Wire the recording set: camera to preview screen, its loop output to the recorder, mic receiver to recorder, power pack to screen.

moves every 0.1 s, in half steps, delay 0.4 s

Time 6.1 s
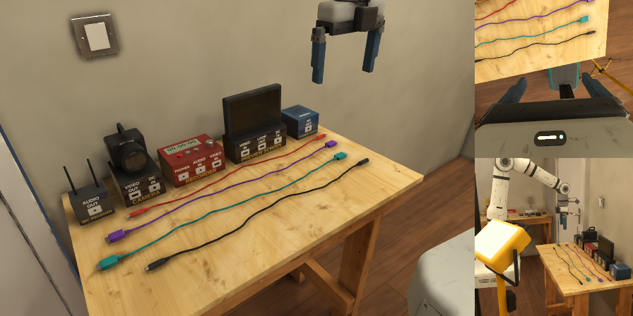C532 R549550394500600500591500541110e602452329

hold
B503500506
B512500520
B523501541
R494502502 B533501561
B538502576
B538503582
B532503577
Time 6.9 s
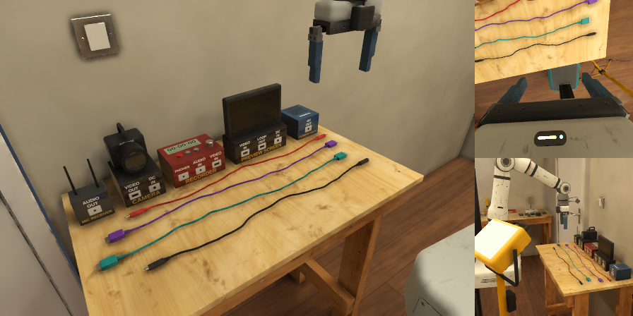C532 R546550395500600500591500542110e601452331

B521504559
B509505533
hold
R503500501
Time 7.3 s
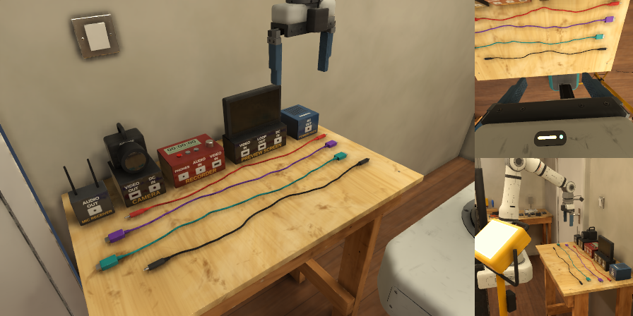C532 R526550397500600500583500555110e591452341

hold
R501500502
hold
hold
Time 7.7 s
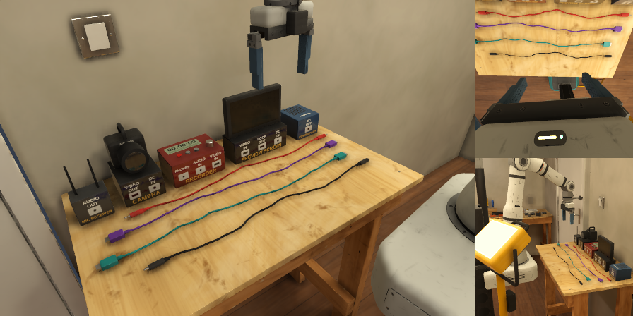C532 R519550394500600500579500562110e587452344

hold
R501502502500502500497 B500500500
R507508508502506499500
R515518518502514499492
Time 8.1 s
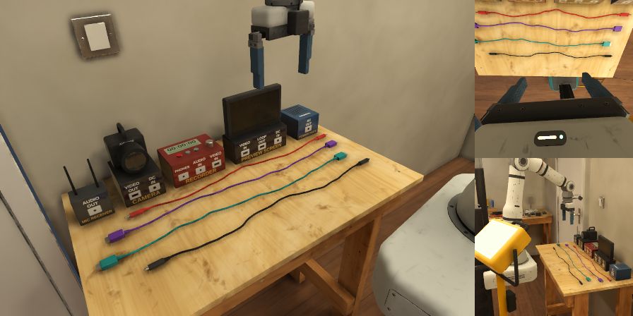C532 R519550394500600500579500561110e587452344

R524532534504524499500
R530544546506532500490
R541554557508540499500
R548562563508548499489
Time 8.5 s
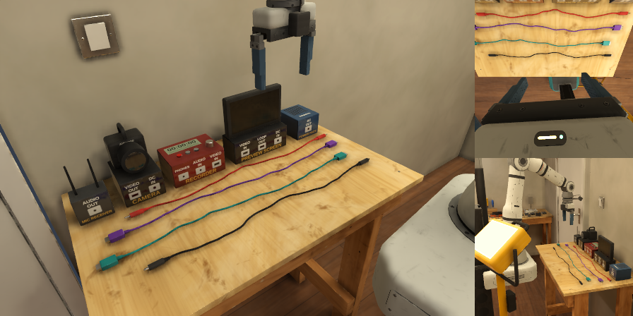C532 R521551395500600501581499559102e587452344

R552568570510552498500
R553570572510552498490
R553568572510552498500
R553568572510554498489
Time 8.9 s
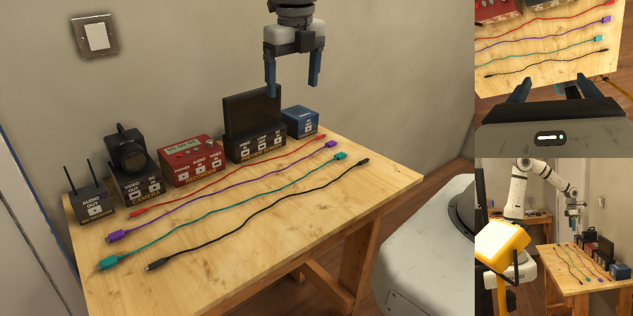C532 R527561405501600504593497537086e585453348

R555570571509554496500
R555570571509554496489
R553568572512552498500
R553568572512552498490
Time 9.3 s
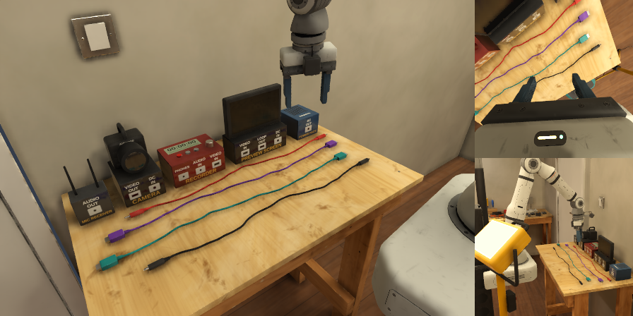C532 R538575420505599509600495500067e580456358

R554568569510552498500
R554570569510554498492
R552570568510552498500
R548570563509550496500
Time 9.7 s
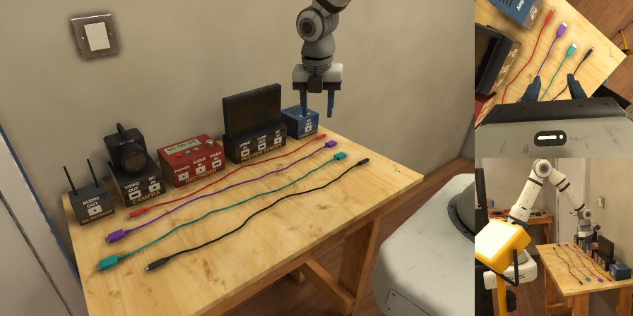C532 R549590435511599513593494463047e575462372

R540562553509544496500
R531554542508536499500
R521538526506524500500
R515526516504516499500
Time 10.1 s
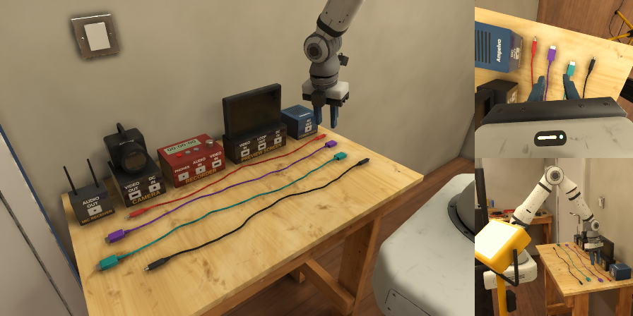C532 R560604448517598513572497431035e573471389

R507512506
R501504502502502499500
hold
hold
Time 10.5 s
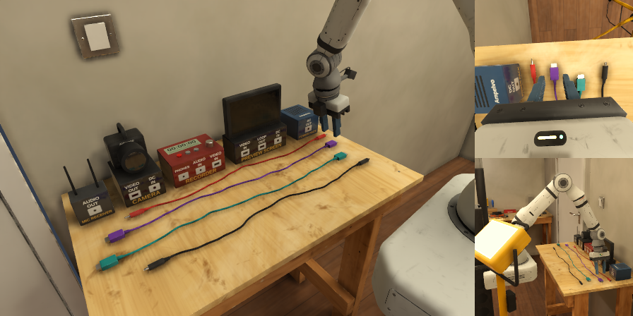C532 R565615456521597513554499416035e573480400

R501522497500500500494
R500542496
R501546497
R500534500
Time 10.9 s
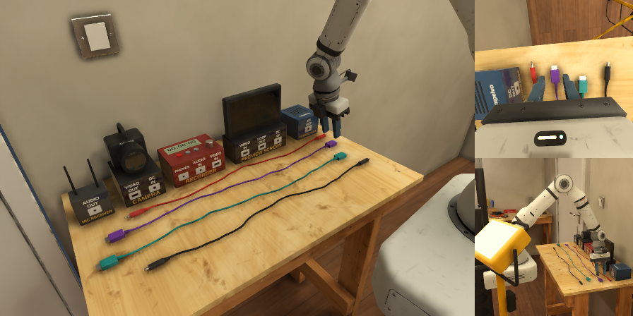C532 R566616457522597514553500415035e572482401

R502518499
R500506500500500500471
hold
hold
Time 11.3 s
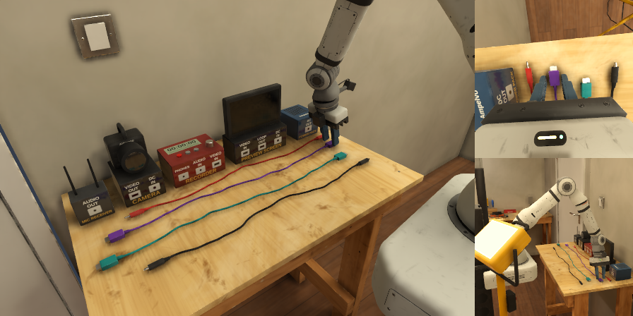C532 R566623456522597514552500415029e571485404

hold
R500496500500498500500
R499478498500492500500
R497456499500484500500
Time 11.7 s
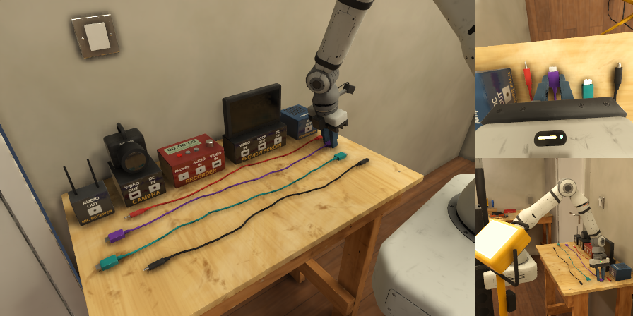C532 R566625456522597514553500415019e570487406

R492444501500468500500
R486442503500452500500
R482440505500438500500
R482438503500432500500
R478440500500430500500
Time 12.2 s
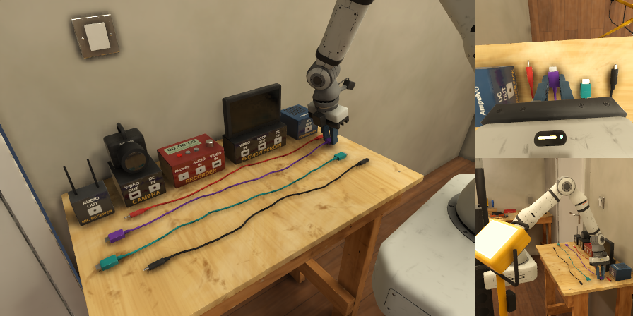C532 R566620456521597515557500418019e571484403

R471444496498430501500
R455450487498432501500
R439460476500432500500
R419478460500438500500
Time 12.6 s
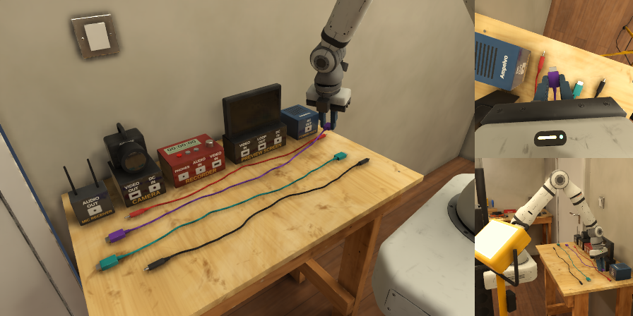C532 R562608457514596522585500447019e575475395

R404494449500446500500
R393504444500452500500
R394510440500454500500
R393514438498454501500
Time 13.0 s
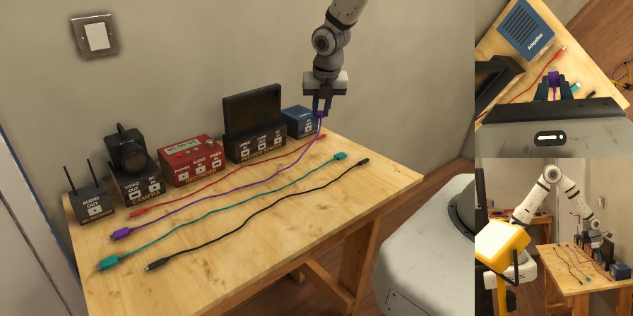C532 R554598454501597526600500493019e576468386

R394520440498458501500
R402542450500468500500
R412564461500478500500
R431578475499488503500
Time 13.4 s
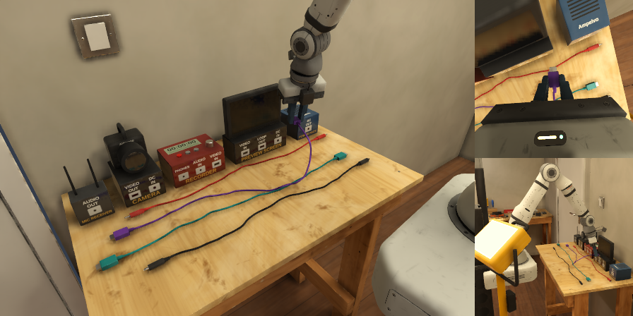C532 R533598443493596525596499529019e569468381

R449576485
R468558499
R478536509
R488514509
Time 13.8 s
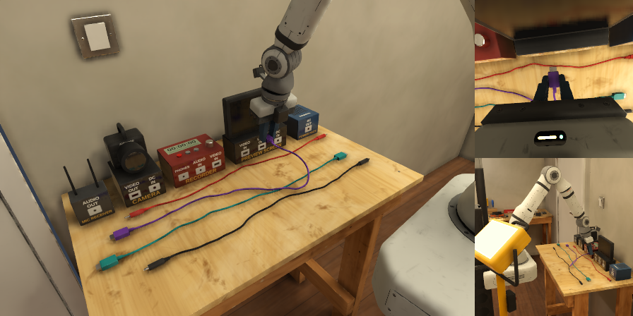C532 R513606432487597523586499551019e557473380

hold
hold
hold
R500500506502500499500
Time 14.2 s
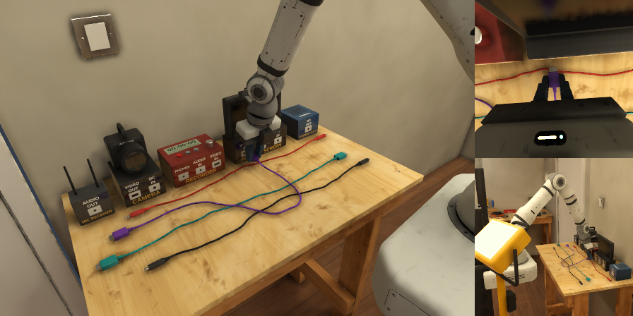C532 R505618431486597522585500553019e548482385

R499500513
R495500515
R494500513
R492500514
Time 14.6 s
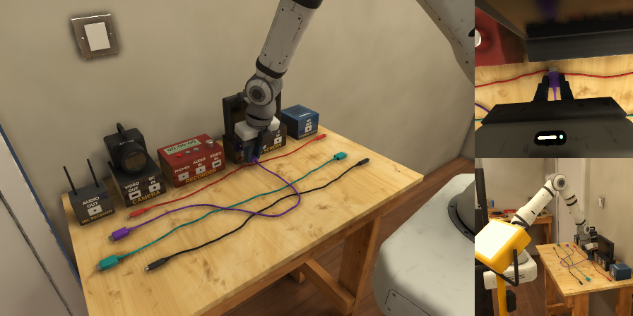C532 R504619432486597522585500553019e547482385

R491498516
R488500519503500501500
R486500525505500502500
R483500528506500504500
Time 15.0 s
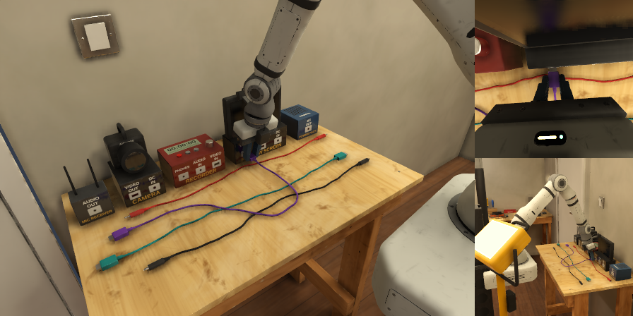C532 R503619434486596522585500553019e547483386

R481500533
R482500531508500503500
R486500525
R490500519503500503500
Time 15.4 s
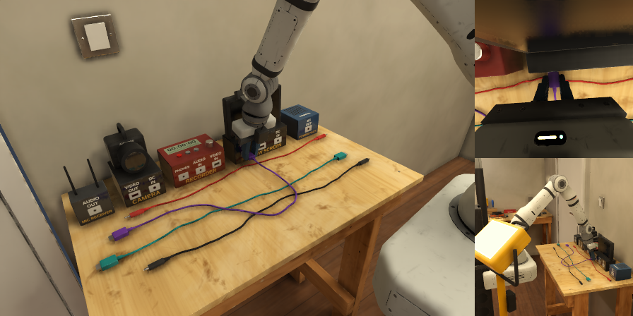C532 R503619435487597522585499553019e546485387

R495498508
R499498503501500502500
R503498497
hold
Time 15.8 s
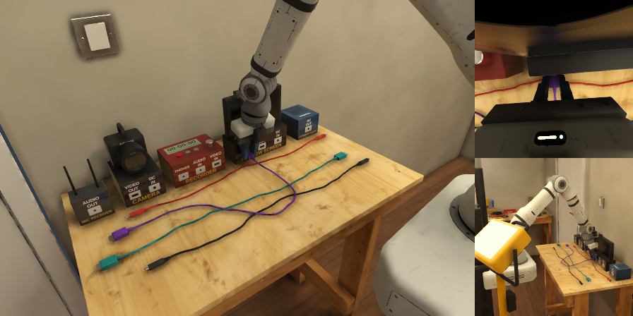C532 R502619436487597522585499553019e546485387

hold
R503498497500500500515
hold
hold
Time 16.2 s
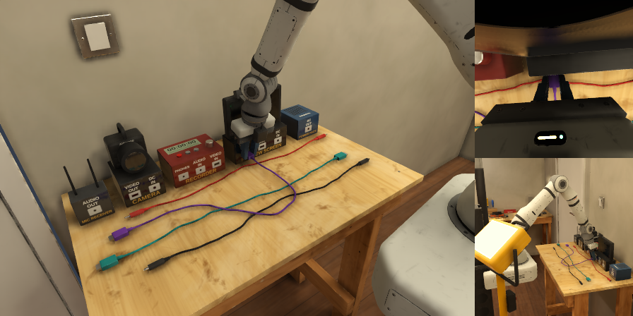C532 R502619436487597522585500553019e546484387

hold
R499498498
R499480487500496500500
R499462475500490500500
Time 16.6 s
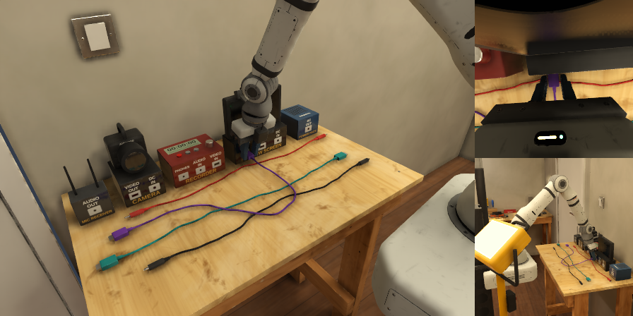C532 R502619436486596523585500553030e547484387

R490458450500478500500
R474466431499466498500
R449478423499456498500
R430486422500450500500
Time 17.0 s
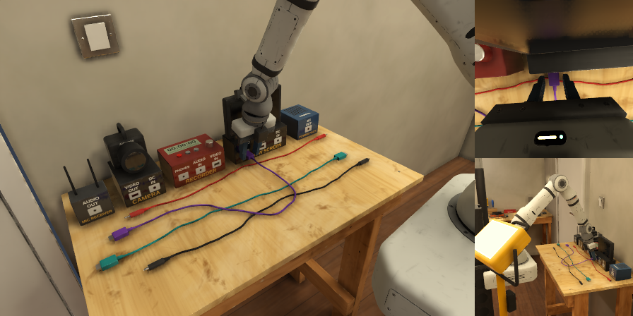C532 R502617435486596522584500554034e547483386

R417494427498448501500
R410498432498448501500
R407500435500448500500
R409500434500446500500
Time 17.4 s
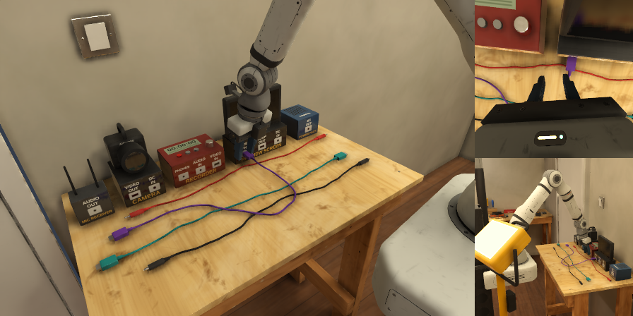C532 R497610423482597519571499571034e548477378

R409500434498446501500
R409500434498448501500
R409500434500448500500
R409498434500448500500
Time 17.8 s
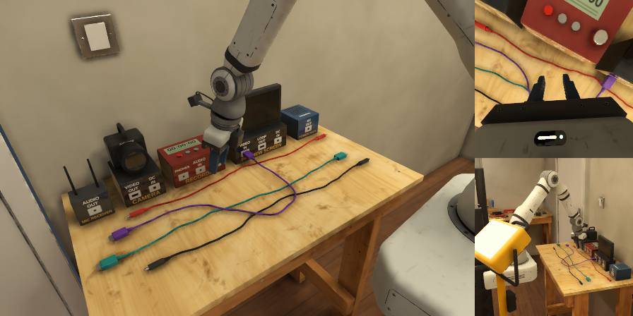C532 R479609408477597511540499592034e541479371

R410498434498448501500
R411500435499450503500
R414508437501450502500
R421514438500452500500
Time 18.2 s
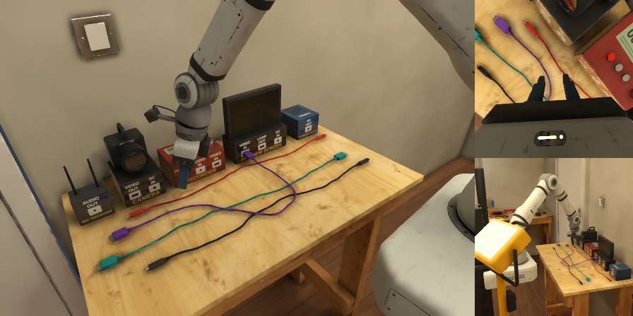C532 R460609394475597501503499600034e532484366

R435522448498458501500
R450524459498464501500
R467522470501474502500
R478514481501484502500
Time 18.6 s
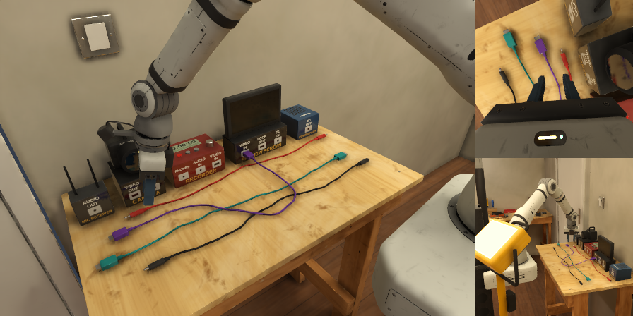C532 R442610381476597492467499594034e523493361

R490508491
hold
hold
hold
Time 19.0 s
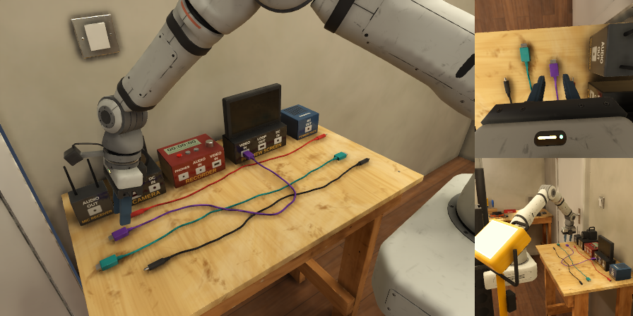C532 R431615371479597486443500582034e515503359

R496520501500502500494
R492542501
R494548500
R498536501
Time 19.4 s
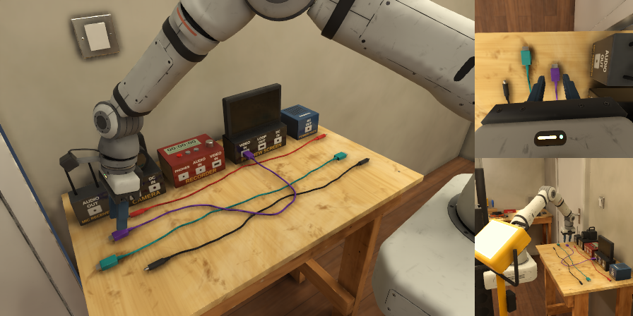C532 R430616370479597485441500581034e515504358

R500516500498500501500
R500506500498500501471
hold
hold
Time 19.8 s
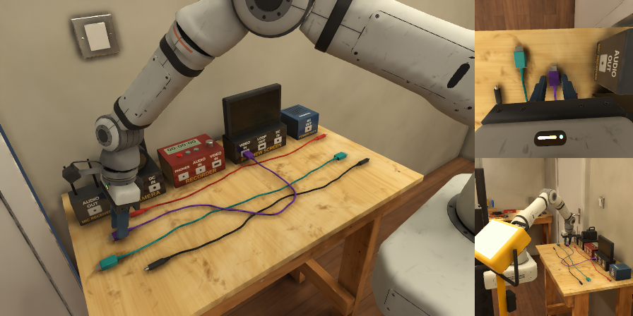C532 R429623370479597485442500581028e512509359

hold
R500496500500502500500
R501482504500508500500
R502468506500518500500
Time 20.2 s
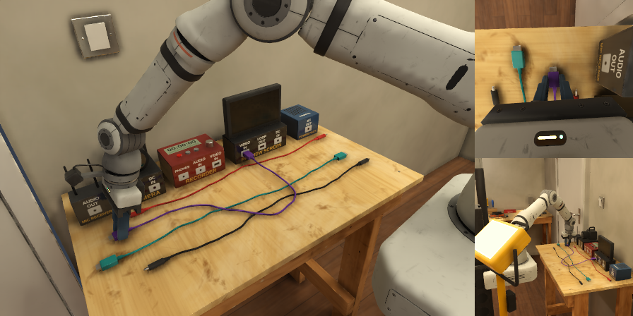C532 R429625370479596484442500581020e512511359

R504466511500534500500
R506470517500548500500
R508476521500558500500
R509478522502564499500
R508482521501566497500
